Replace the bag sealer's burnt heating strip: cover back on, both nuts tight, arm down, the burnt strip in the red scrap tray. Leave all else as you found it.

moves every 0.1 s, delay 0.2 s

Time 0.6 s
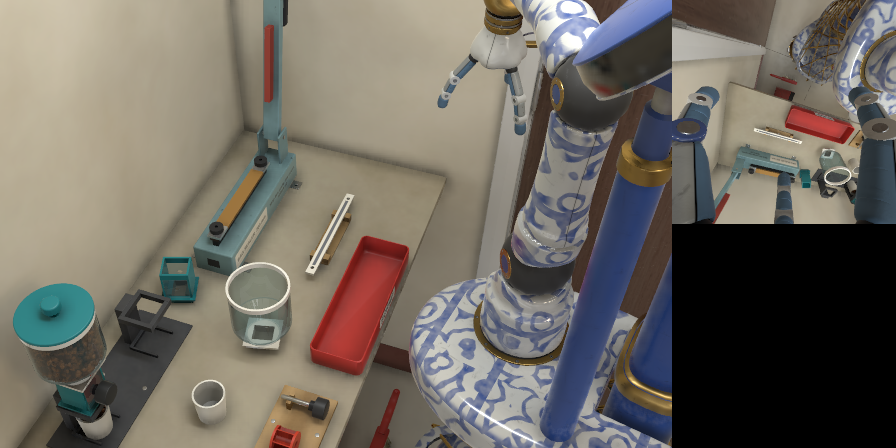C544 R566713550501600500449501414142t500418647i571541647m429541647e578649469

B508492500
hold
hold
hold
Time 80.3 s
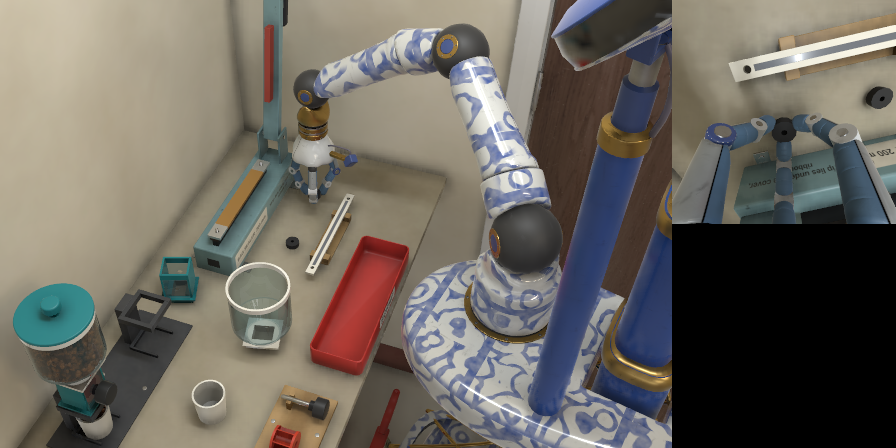C544 R487798583499600492412495452022t500481647i517509647m484509646e552695558

R500503500t500511495i487491493m510494495
hold
hold
Rt500509496i490493495m508495496
Rt500503499i496498499m503498499
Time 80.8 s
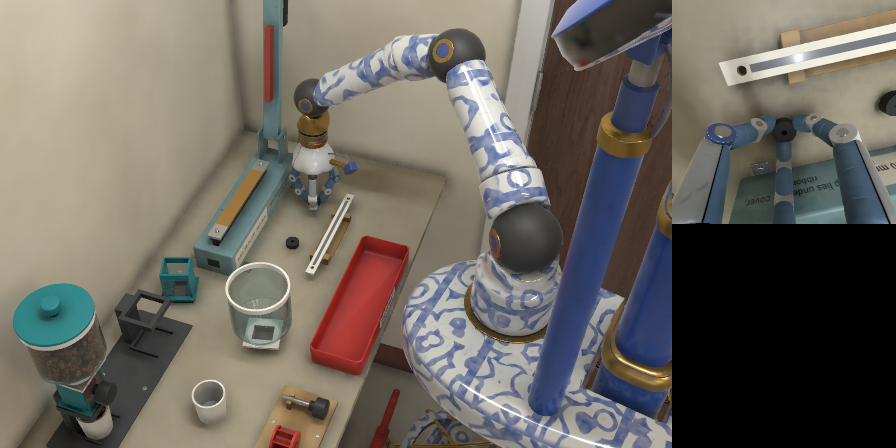C544 R487802583499600492413495452022t500481647i517509647m484509646e551698560

Rt500499500i501500500m499500500
Rt500499500i501501500m499501500
Rt500498500i501501500m498501500
Rt500498500i502501500m498501500
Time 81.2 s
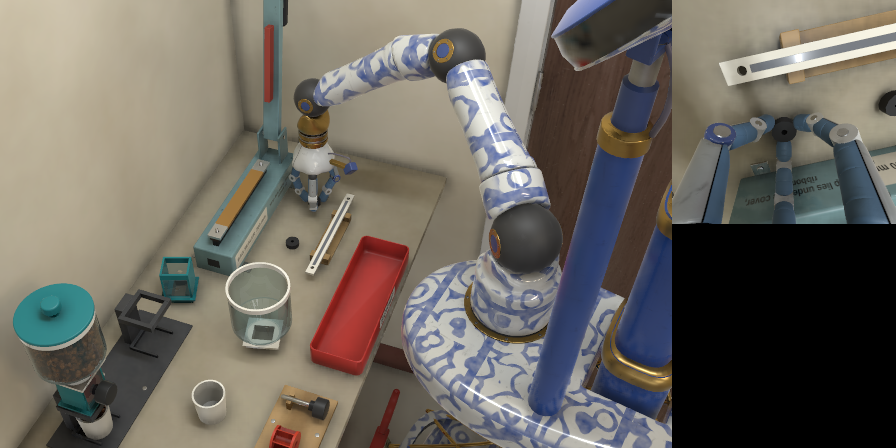C544 R487802583499600492413495452025t500479647i518510647m483510646e551698560

Rt500494499i505503499m495503500
Rm495503500
hold
Rt500499500
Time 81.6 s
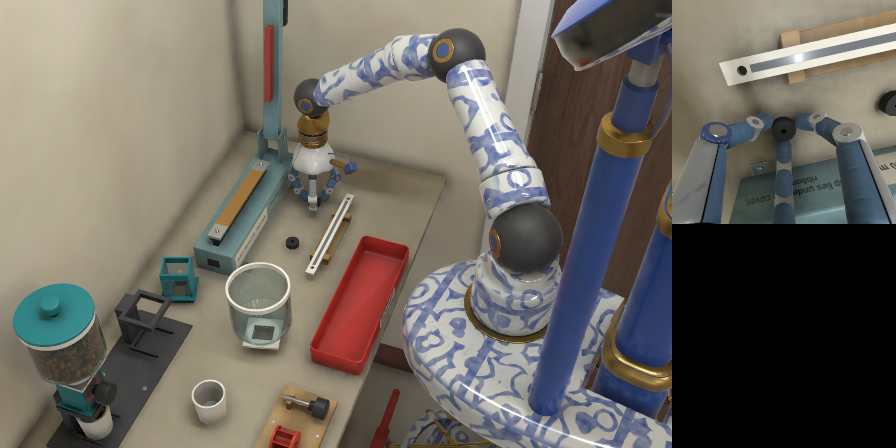C544 R487802583499600492413495452032t500475647i521512647m480512646e551698560

hold
hold
R500492500t500494500i505503500m494503500
R500484499t500492500i507504500m493504500
R496475494501499501500
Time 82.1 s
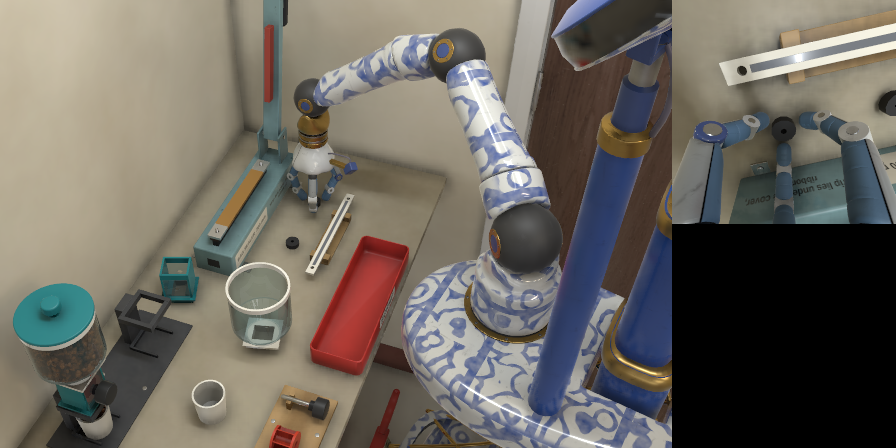C544 R487802583499600492413495452038t500473647i524514646m477513646e551698560

R491467490502497501500
R486461485502496501500i501501500
R482458481502496502500e500479486
R476460481503495502500
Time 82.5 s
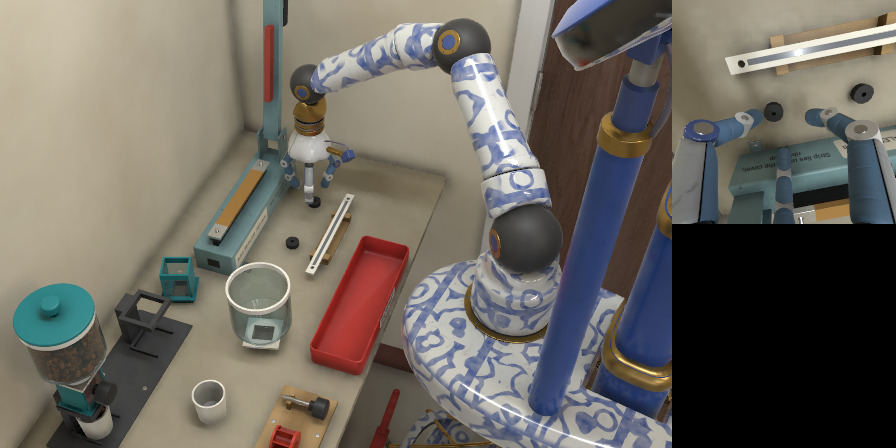C544 R484790580498600494414495449053t500465647i530517646m470517646e552691556

R470465482503494502500
R461473482503495502500
R457480484503495502500
R459487487503495502500
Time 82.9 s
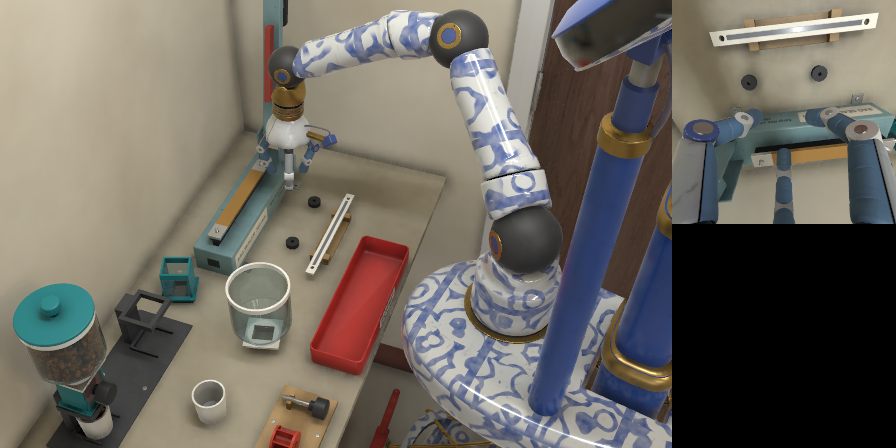C544 R472773572495600498418495443054t500465647i530517647m470517646e549683550

R463492489503496502500
R471494492
R481496494501498501500
R491498498
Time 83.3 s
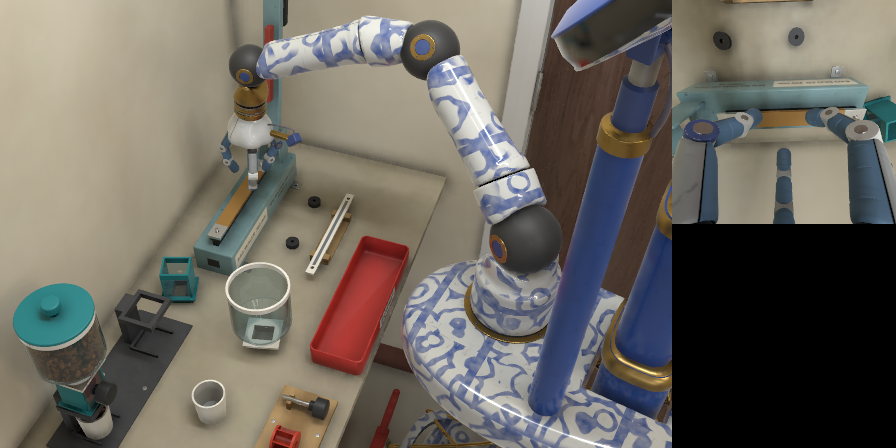C544 R455768566493600502422496437054t500465647i530518647m470517646e537686545

hold
hold
hold
R500506500
R500513500
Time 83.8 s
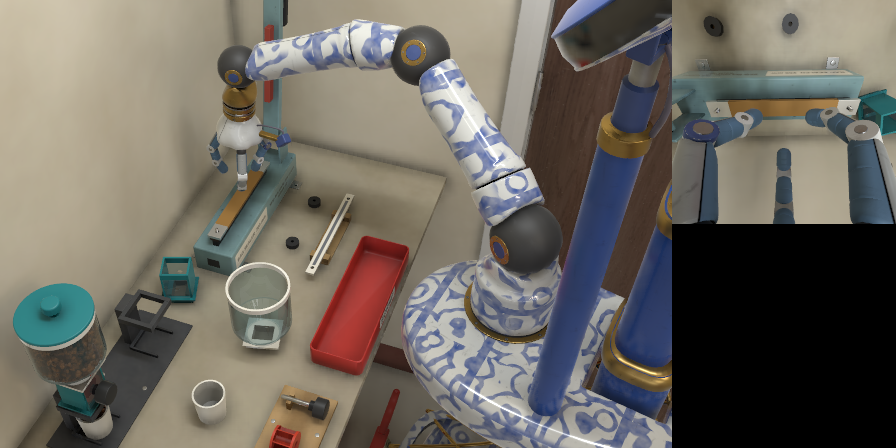C544 R452767565492600503423495436054t500465647i530518647m470517646e534687544

R501521500
R501527500
R501525500e498511507
R500520500
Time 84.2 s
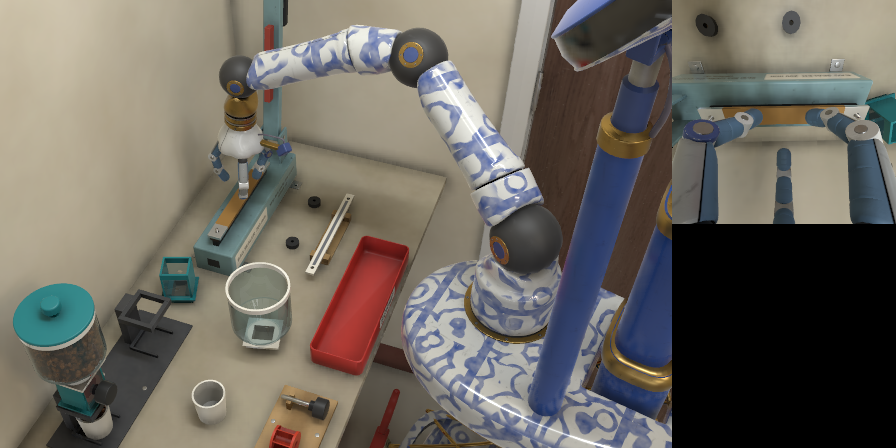C544 R452774565492600503423495436054t500465647i530518647m470517646e533689545

R499515500
R497510500
hold
hold
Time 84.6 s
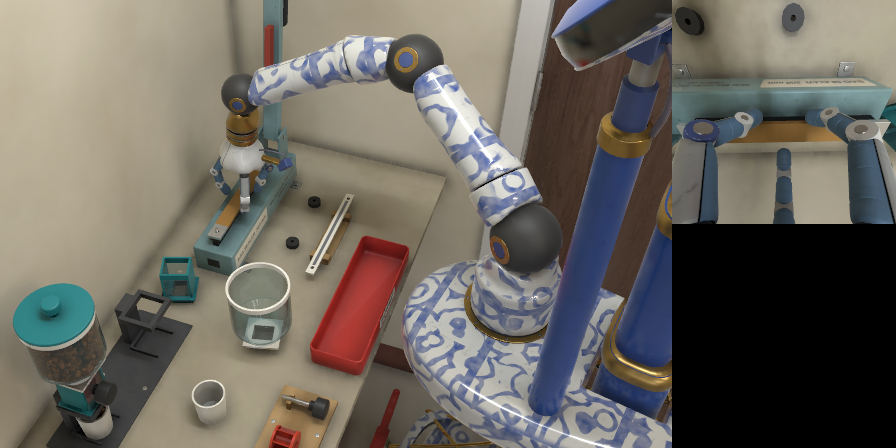C544 R451782565492600502423495436054t500465647i530518647m470517646e532693547

hold
hold
Rm505497501
hold
Rm505497501
